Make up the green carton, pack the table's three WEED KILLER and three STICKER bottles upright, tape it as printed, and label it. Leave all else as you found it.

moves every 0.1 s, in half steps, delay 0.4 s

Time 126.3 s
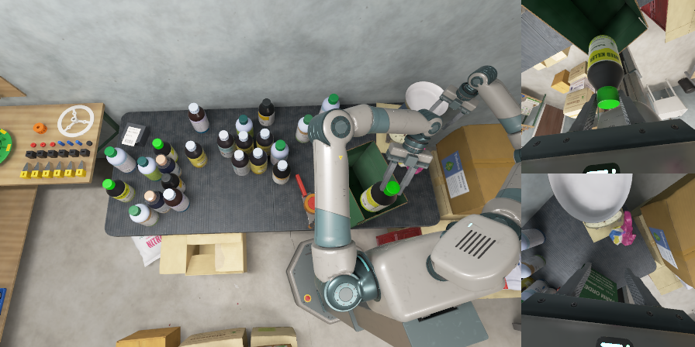C571 R690786406489598487576500435080e738735341 L610753314483578439596500473049e541677338

L499632493e522594517
L497632496e520592513
L499632497e516614512
Re495502504 L499632497e508626507
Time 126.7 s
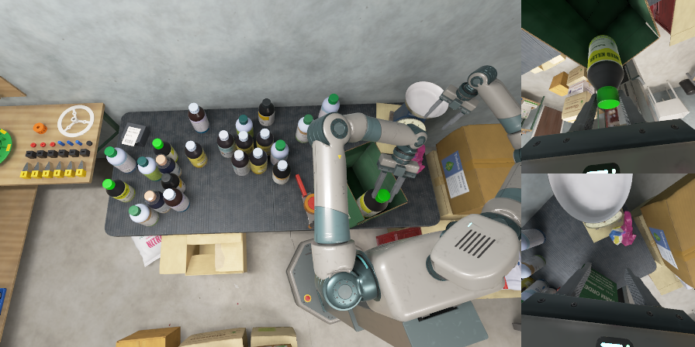C571 R690786406489598486576500435080e738735341 L610774312483577439596500473049e544690341

L499632497e508626502
L499632497e509632496
L499632497e504634489
L499632497e504642481
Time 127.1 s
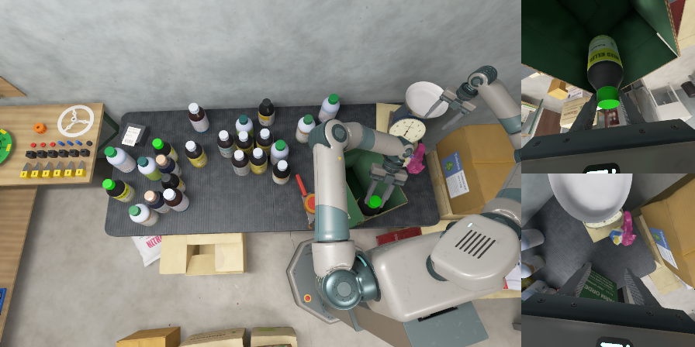C571 R690786406489598487576500435080e738735341 L610796312483577439596500473049e546706343

L499628497e505638475
L497602496e508608477
L499572497e508572482
L499546497e508548486
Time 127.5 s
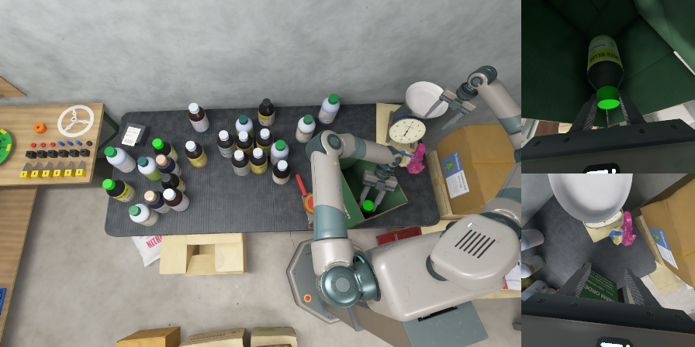C571 R690786406489598486576500435080e738735341 L610817312483577439596500473049e547727342

L499532497e504538489
L499520497e503530490
L499512497500500500525e501518494
L499504497e502508497
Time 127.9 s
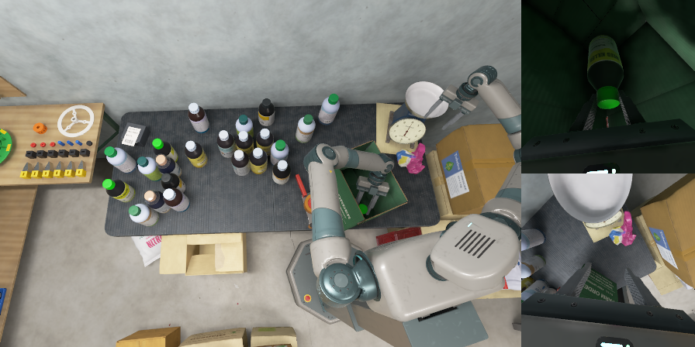C571 R690786406489598486576500435080e738735341 L610834312483577439596500473049e548741339

Le505502498
hold
hold
hold
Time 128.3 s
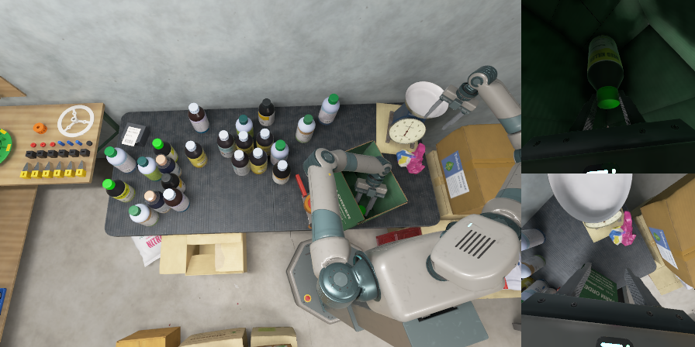C571 R690786406489598486576500435080e738735341 L610838312483577439596500473071e548745338

hold
L497454501
L498408503
L499368506e476414523
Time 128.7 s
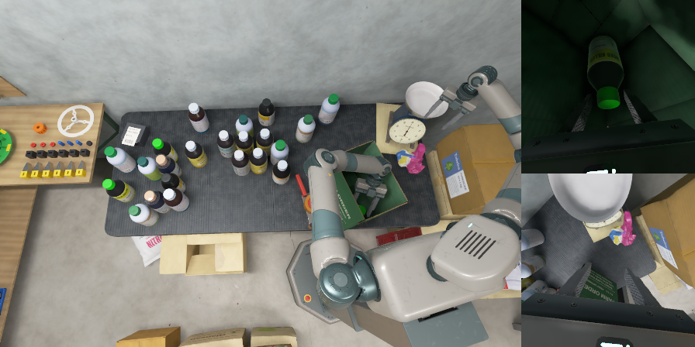C571 R690786406489598486576500435080e737735341 L610838312483578439596500473074e548745338

L499354506e474404522
L497348505e478402520
L497348505500500500500e478404515
L494350510e480402512
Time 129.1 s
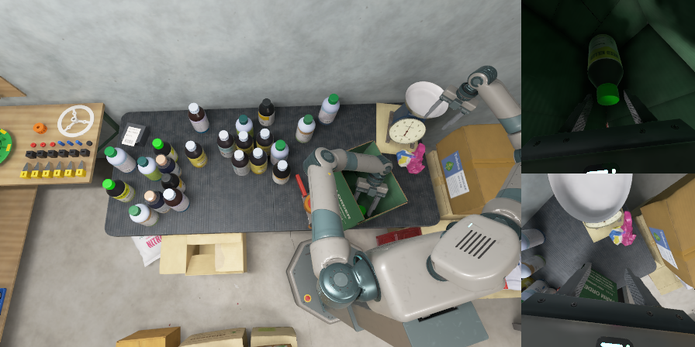C571 R690786406489598486576500435080e737735341 L610831312483578439596500473074e546739340

L483356518504498500508
L456386542513498501500
L427420565525496500500
L404454586532494500500
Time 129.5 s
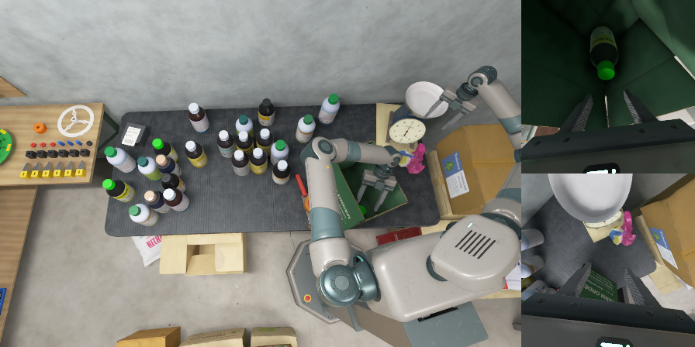C571 R690786406489598486576500435080e738735341 L610808314484578440596500473074e542723342

L391476597537494500500
L384490600539494499500e401438477
L383496602541494500500
L383498602543492501500
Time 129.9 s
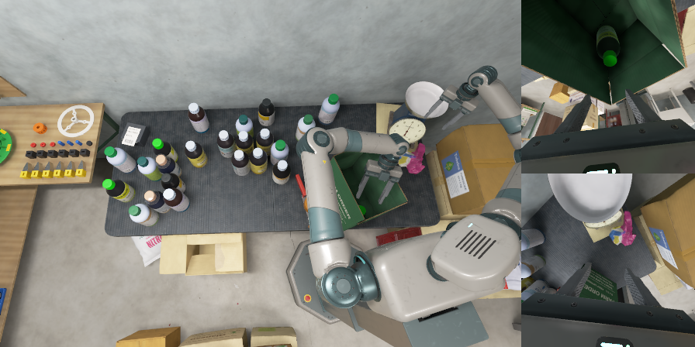C571 R690786406488598486576500435080e738735341 L604791321484583446597502475082e532709342

L385500603542492498500
L384504605542492498500
L384508605543492497500
L384520605543492497500e410488456
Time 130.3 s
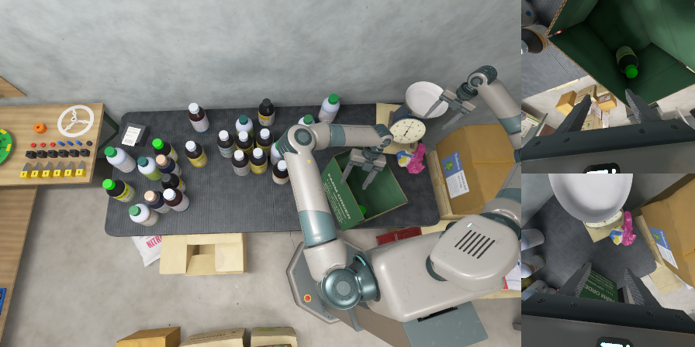C571 R690786406489598486576500435080e738735341 L586790337487592464598506479082e516700338

L386532601543492497500
L390546599543492497500
L392552598542492494500
L393558596542492494500
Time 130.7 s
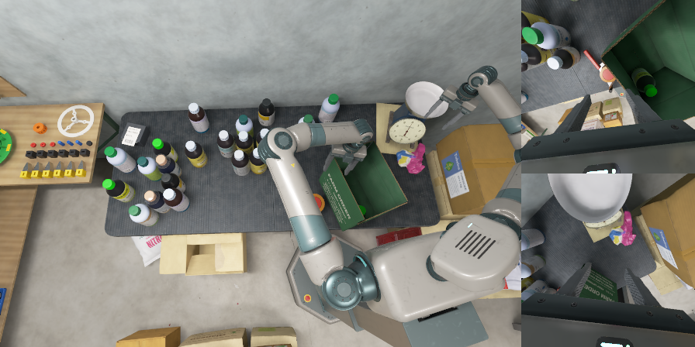C571 R690786406489598486576500435080e738735341 L569791353489598484599509485082e500696331

L394562594542492494500
L394562594542492494500e431550455
L397562594543492492500e439556457
L395562593543492492500
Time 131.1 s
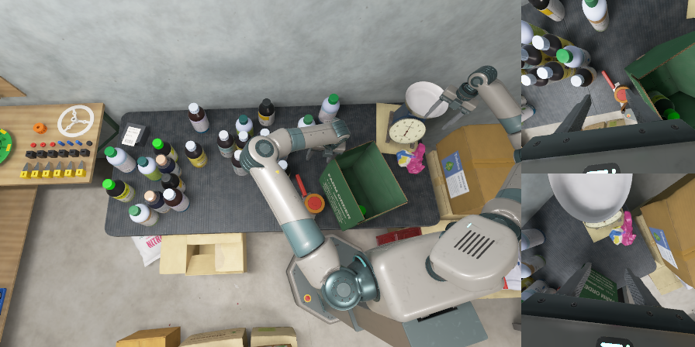C571 R690786406489598486576500435080e738735341 L552798369492599506599509492082e487700325

L397562594543492489500
L395562593543492489500
L400558588540494490500e458576456
L425542564529496493500e474560469
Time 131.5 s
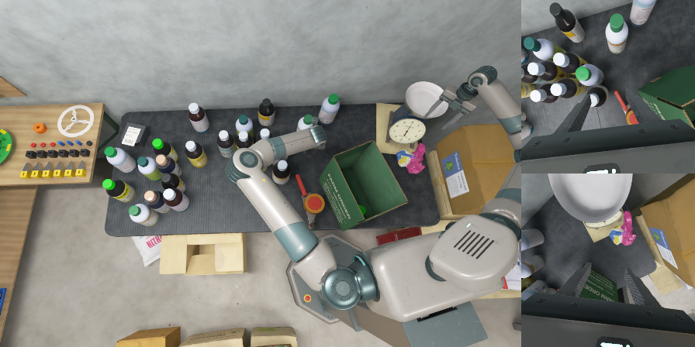C571 R690786406489598486576500435080e738735341 L536807384495596527600506498082e477708318

L454524536518498496500e488536484
Le495516493
hold
hold
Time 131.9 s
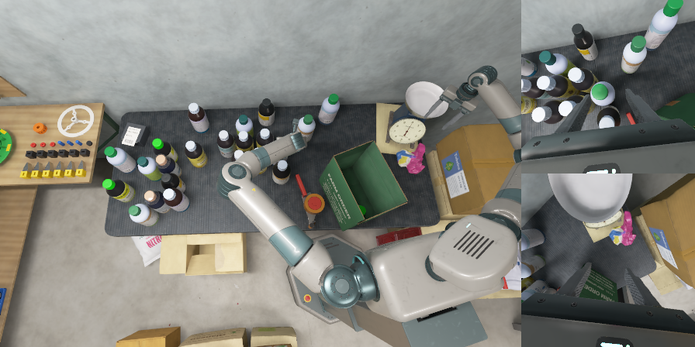C571 R690786406489598487576500435080e738735341 L521817398498589546600501502082e470718311

hold
hold
L499498497
L501498498
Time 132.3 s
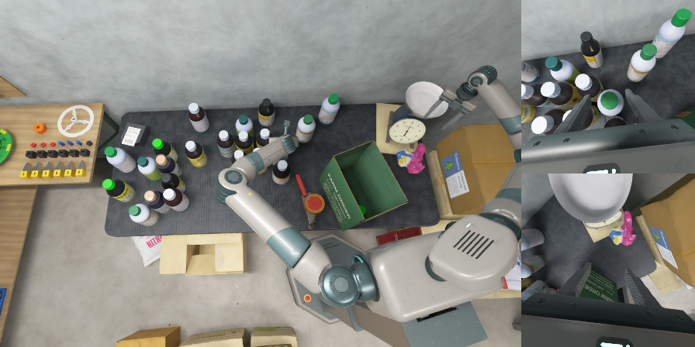C571 R690786406489598486576500435080e738735341 L517819401499586551600500503082e469720310

hold
L501496498
hold
hold
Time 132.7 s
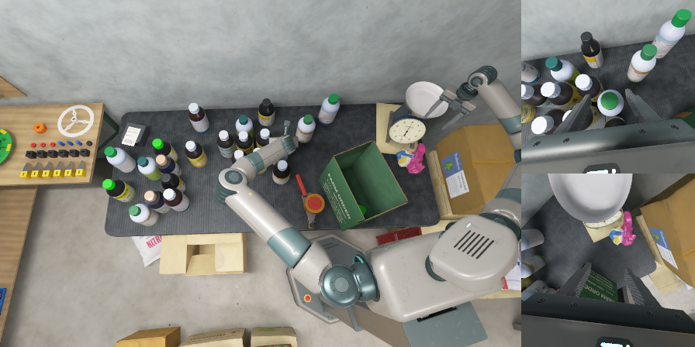C571 R690786406489598486576500435080e738735341 L517819402499586551600500503082e469720310

L499532502
L497564505503500499500
L499582506e523558513
L498578503
L497566501
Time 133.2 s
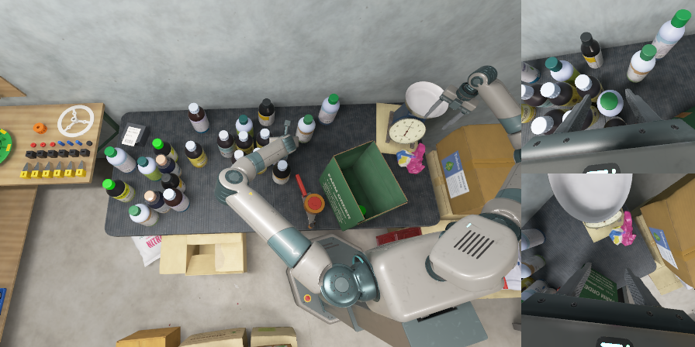C571 R690786406489598486576500435080e738735341 L517819402499586551600500503082e469721310

L499558497
L500540496
L499522497
hold
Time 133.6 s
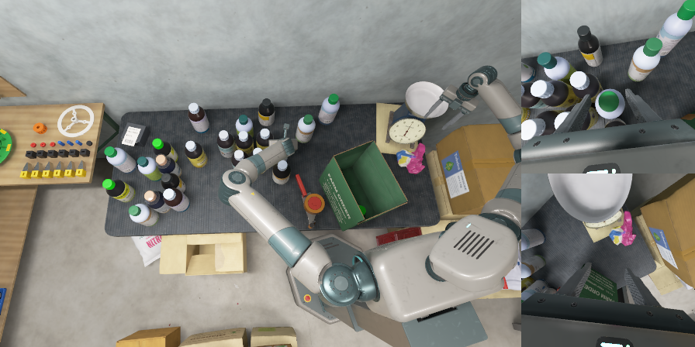C571 R690786406489598486576500435080e738735341 L517830403499586552600499503082e472729311

L499502497500500500460
L499500497500500500460
L499498497500500500460
L499498497500500500490
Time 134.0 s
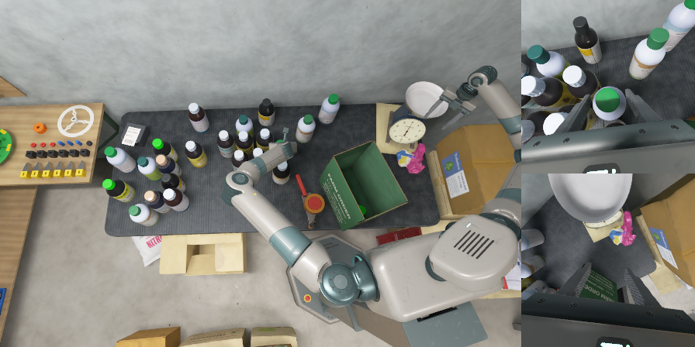C571 R690786406489598487576500435080e738735341 L517837403499585552600499503082e473733311

L499498497500500500490
L499498497500500500490
hold
hold
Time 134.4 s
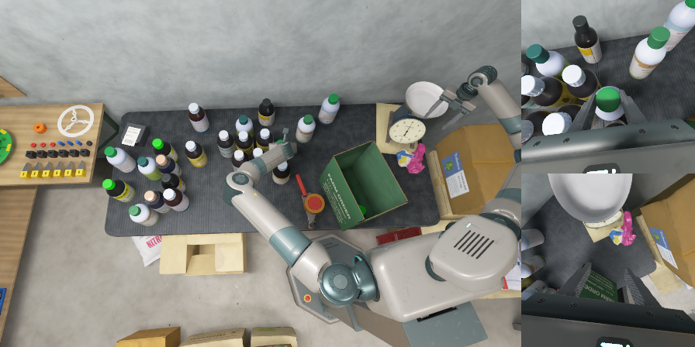C571 R690786406489598486576500435080e738735341 L517837403499585552600499503053e473733311

hold
hold
L499494497
L499488497
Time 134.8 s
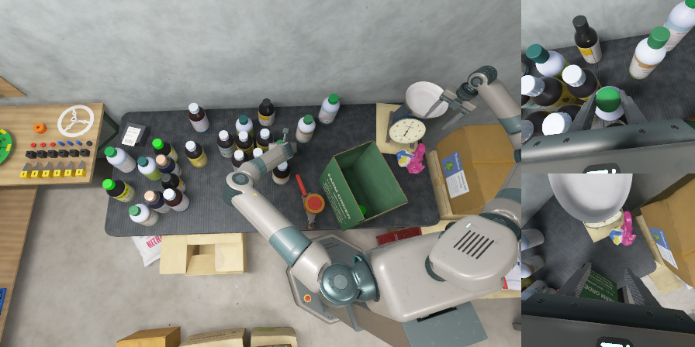C571 R690786406489598486576500435080e738735341 L517837403499585552600499503053e473733311

L499480497
L499472497
L499458497
L499444497502500501500e495466504
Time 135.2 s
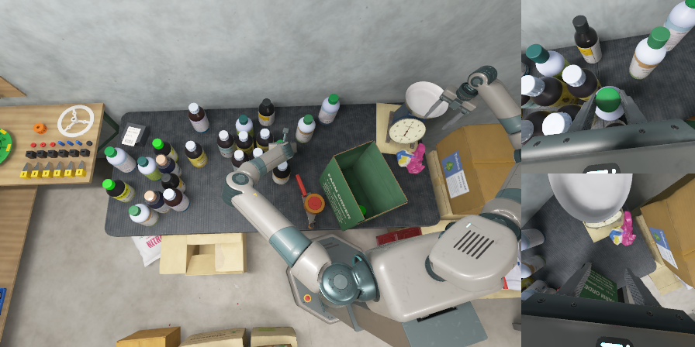C571 R690786406489598486576500435080e738735341 L517837403499586552600499503053e473733311

L501424494e490454501
L498404495e487440499
L498380495e482428495
L500360496e482416492
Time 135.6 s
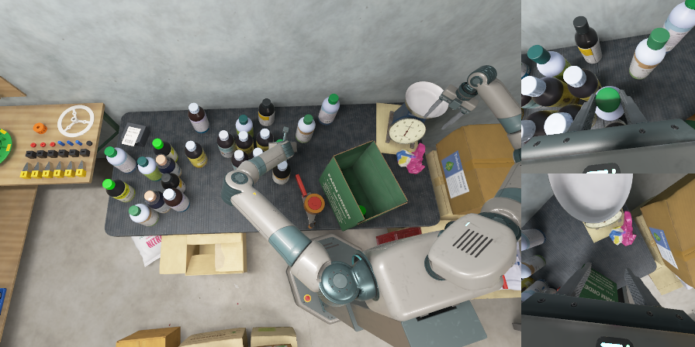C571 R690786406489598486576500435080e738735341 L517834403499586551600500503053e472730311

L500346496e481402489
L498340495e483402486
L499340493e487406486
L499338493e489408482
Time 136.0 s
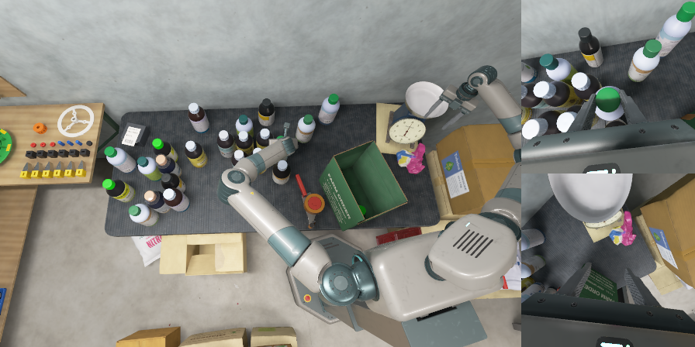C571 R690786406489598486576500435080e738734341 L517821403498586551600500503053e469720310

L503338495e494408483
L509340491503496499500e502410488
L529346484503488499500e516414500
L549358474501478498500e530418512
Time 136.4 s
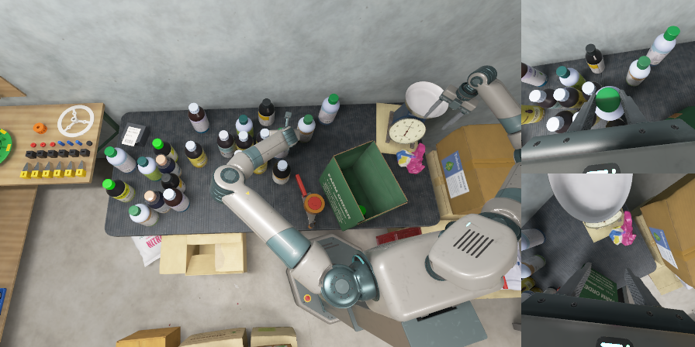C571 R690786406489598486576500435080e738735341 L517798403498586551600500503053e466705307

L575374464500468500500e551420531
L595390457500462500500e569424545
L606402449502456501500e584426554
L613406446503454499500e596428558
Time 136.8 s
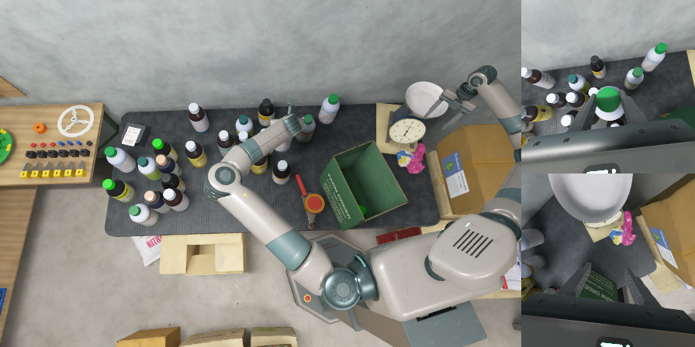C571 R690786406489598486576500435080e738735341 L519775402497586552600500506053e467692305

L613408442503454499500e604426556
L612410439501454498500e613424552
L612414434500454500500e620428549
L612418432500454500500e624432544
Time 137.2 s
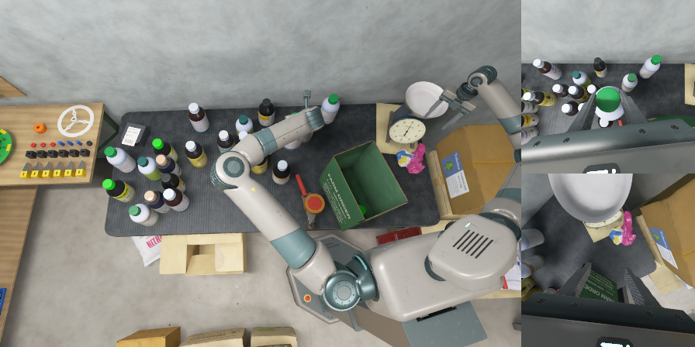C571 R690786406489598486576500435080e738735341 L533759396486586550597500526053e478680312

L615430429500454500500e632440542
L620444425502454501500e639446539
L624462422502454501500e648460539
L627476420502452501500e651470537
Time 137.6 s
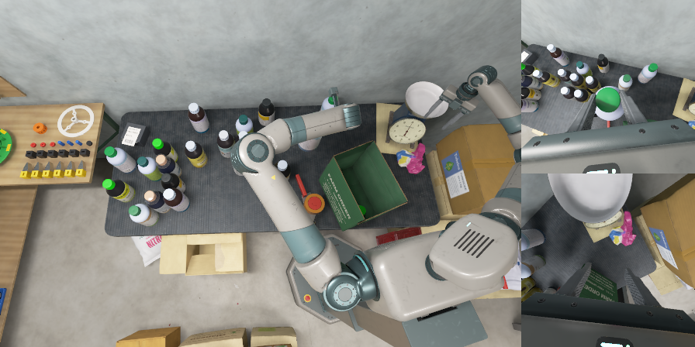C571 R690786406489598486576500435080e738735341 L550746388475586545587500549053e495668320

L628486418501454498500e653480533
L625496416501454498500e650488527
L609514424501458498500e633504524
L586530436500464500500e614518522
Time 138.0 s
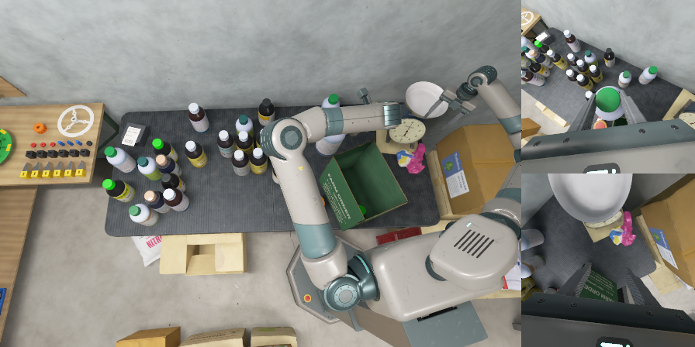C571 R690786406489598486576500435080e738735341 L569739377464586537572500569053e517661326

L554530457500474500500e578520516
Le544516511
hold
hold
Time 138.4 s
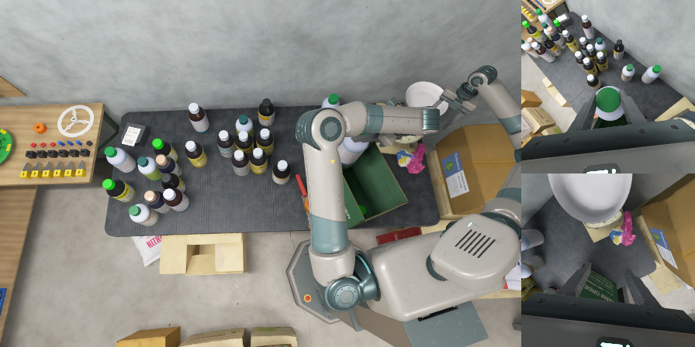C571 R690786406489598486576500435080e738735341 L588740366457586528554500584052e538660330

hold
hold
hold
hold
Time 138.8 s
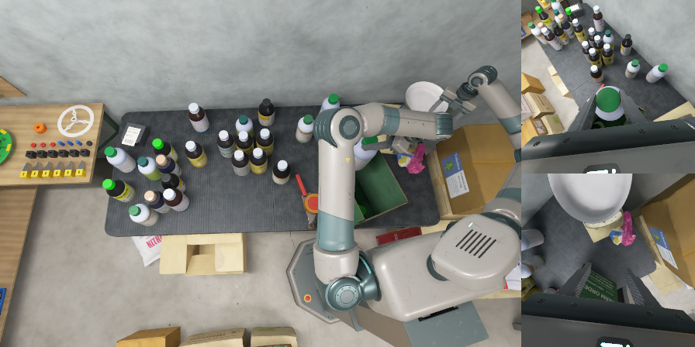C571 R690786406489598486576500435080e738735341 L593744362455586524546500589052e543662331

hold
L498492495
hold
hold
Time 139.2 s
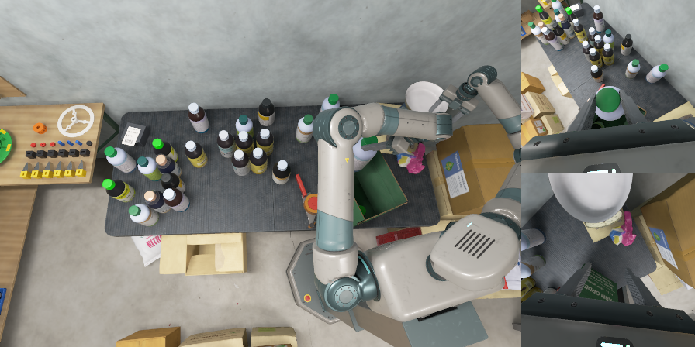C571 R690786406489598486576500435080e738735341 L593744362455586524546500589052e543662331

hold
hold
L497534496
L492574498502500501500
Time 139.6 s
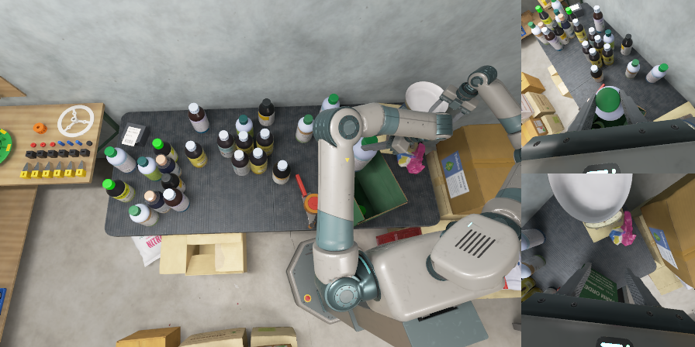C571 R690786406489598486576500435080e738735341 L593744362455586524546500589052e543662331

L488612500e512568532
L487626502501500503500e514576533
L490630501e516580532
L492632498e519586531
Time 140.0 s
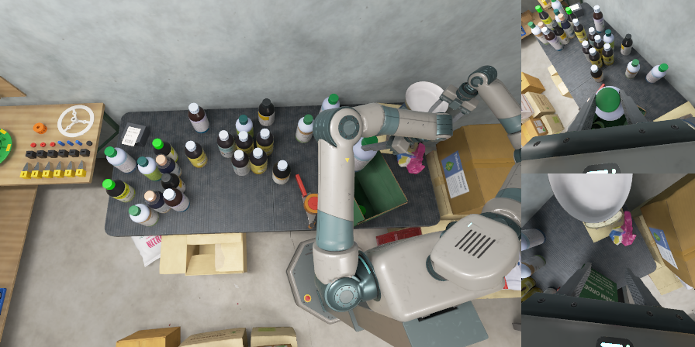C571 R690786406489598486576500435080e738735341 L593746362455586524546500589052e543664332

L496630495e518588529
L496630495500502500500e518590526
L498630495
L497632496e510622524
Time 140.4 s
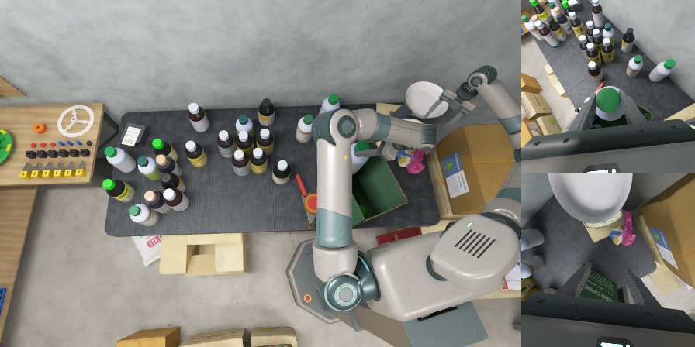C571 R690787406489598486576500435080e738735341 L591766363454585524546500589052e545676337

L498632495e504636521
L498632495e496654516
L498630495e492664507
L498632495e494660499
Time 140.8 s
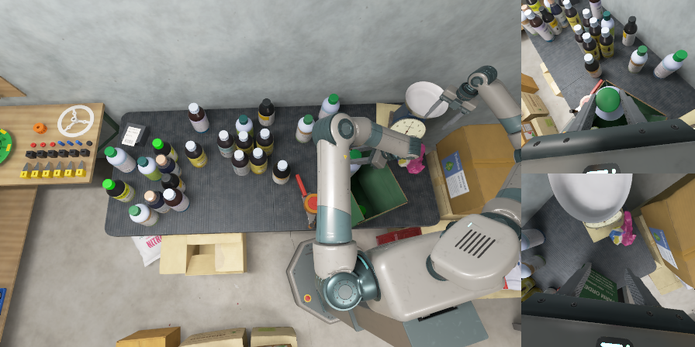C571 R690786406489598487576500435080e738735341 L590788363454585524546500589052e547691341

L498632495e494656490
L498628495e498646483
L500600496e499620481
L500570496e498588483
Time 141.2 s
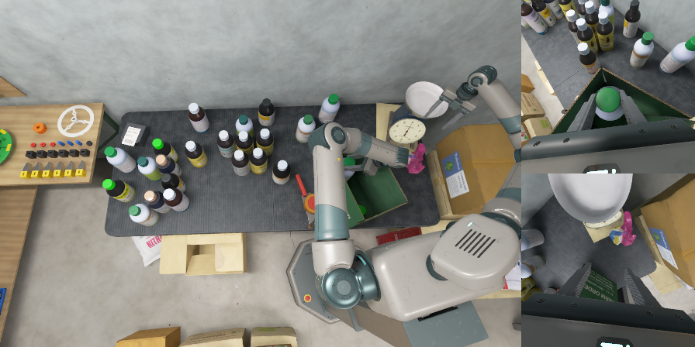C571 R690786406489598486576500435080e738734341 L590809364454585524547500589052e546715343

L500544496e497564485
L500530496e498550487
L500518496e500534491
L497512496500500500521e503518495
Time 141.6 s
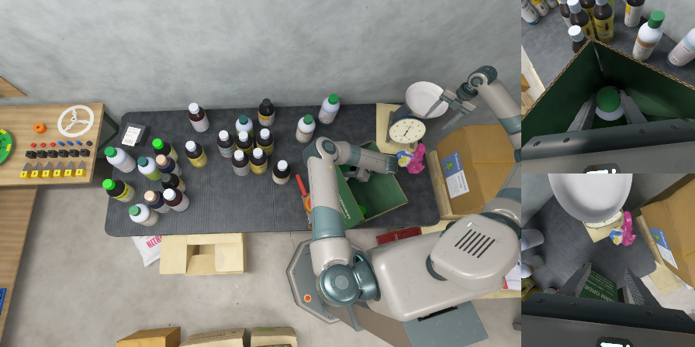C571 R690786406489598486576500435080e738735341 L590829364454585524546500589052e545735341

hold
hold
hold
L499500497
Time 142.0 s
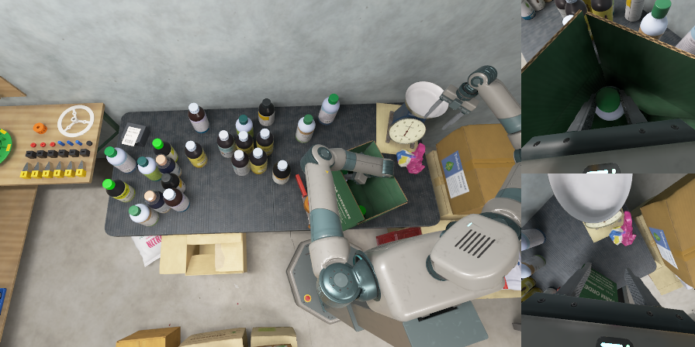C571 R690786406489598486576500435080e738735341 L590835363454585524547500589052e544741339

hold
hold
hold
L501452494
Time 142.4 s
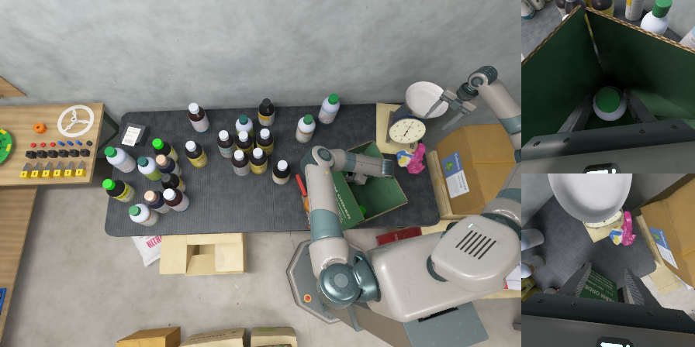C571 R690786406489598486576500435080e738735341 L590835363454585524547500589073e544741339

L502404492
L505364491e485418519
L506348490e489406519
L506344490e488402516
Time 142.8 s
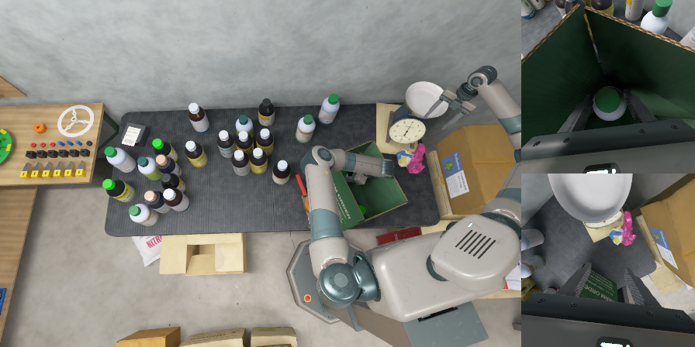C571 R690786406489598486576500435080e738735341 L590835363454586524547500589073e544741339

L502344488500500500508e490400513
L481354480e479382509
L453370474e467362502
L415406464499498502500e437370494
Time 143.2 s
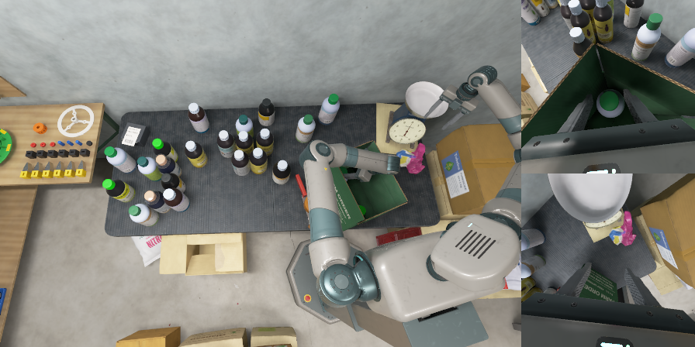C571 R690786406489598486576500435080e738735341 L591816363455586524547500588073e541728342

L383442455499496502500e408402485
L360470451
L349488454500496500500
L346498460500496500500
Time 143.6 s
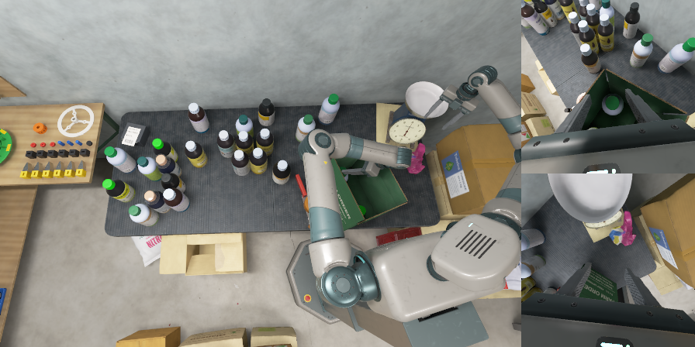C571 R690786406489598486576500435080e738735341 L588794360455586525547499588081e536708343

L344504468500496500500
L344510475e361492445
L344514484499496502500e359492437
L344516488e357506427
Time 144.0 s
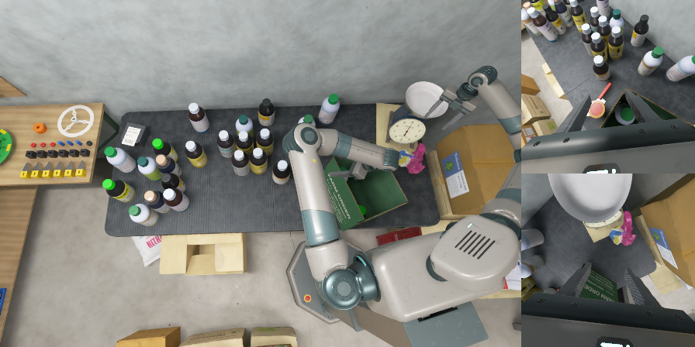C571 R690786406489598486576500435080e737735341 L568789354454586524546499589081e517701338

L343518490499496502500
L343520490
L342520487500496500500
L343520486e380506394
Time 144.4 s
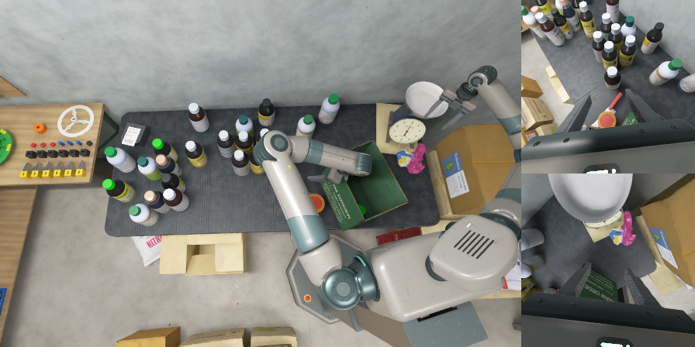C571 R690786406489598486576500435080e738735341 L544791351454586524544499590081e495700329

L342520483e390500390
L345520478500498500500
L345518473
L349520463500496500500e406524369
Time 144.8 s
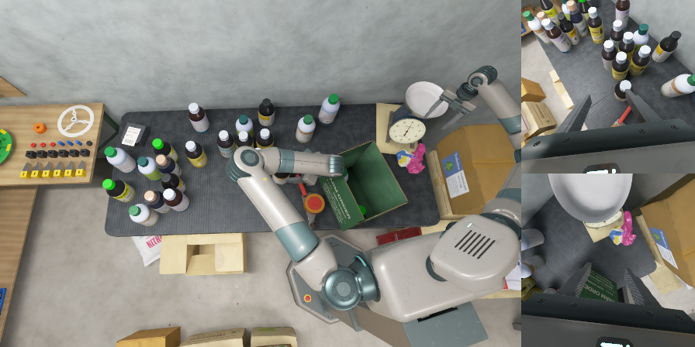C571 R690786406489598486576500435080e738735341 L520794350453586522543500590081e474702314

L349520454e410534358
L352520445e421534355
L353518439502498501500e430524351
L358520430502498501500e439524347
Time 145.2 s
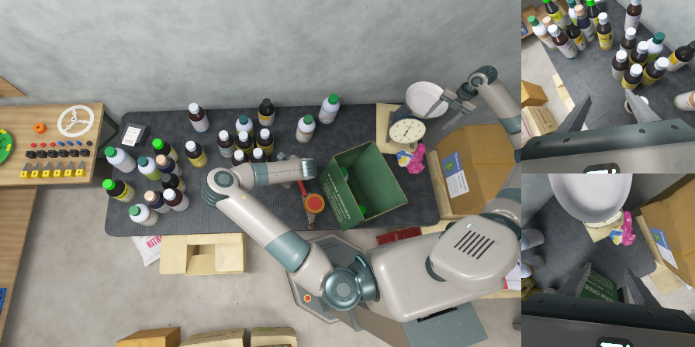C571 R690786406489598486576500435080e738735341 L497797347453586522542500591081e458702295

L363520421502496501500e448528343
L370520413e457538336
L375520405
L380520399499498502500
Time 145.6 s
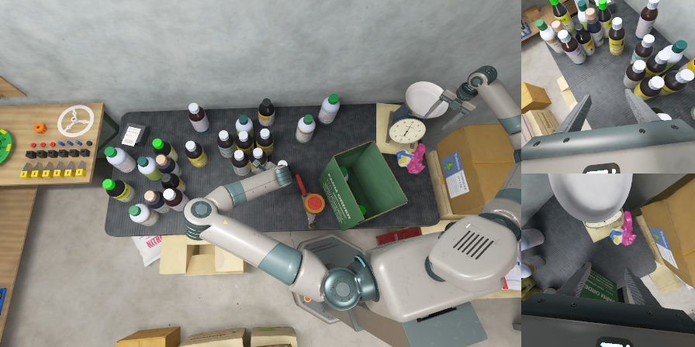C571 R690786406489598486576500435080e738735341 L474801339453586521541500591081e445707272

L384518392
L393520385499496502500
L398520379
R501498498 L407520372500496500500
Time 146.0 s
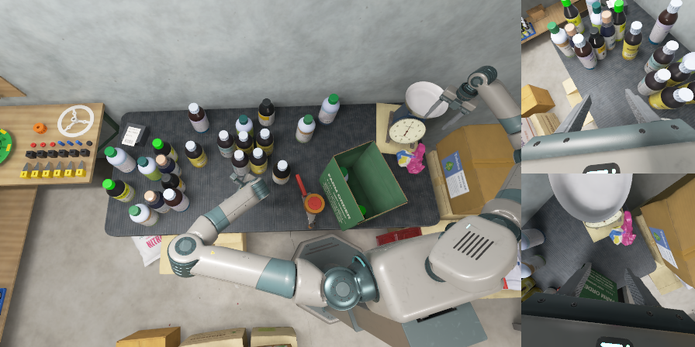C571 R690786406489598486576500435080e738735341 L454804326453586521539499592081e440712246

L413520369
L417520366
L417520366502496501500
L412520371
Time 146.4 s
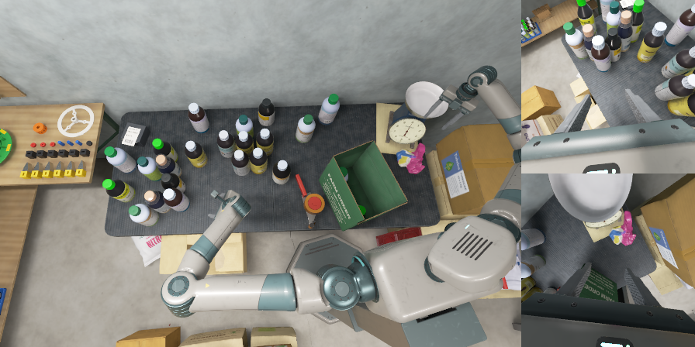C571 R690786406489598486576500435080e737735341 L437807309452586520538500592081e440715221

L406518377
L399520382499498502500e545502404
L392520387499496502500e540504420
L387520391
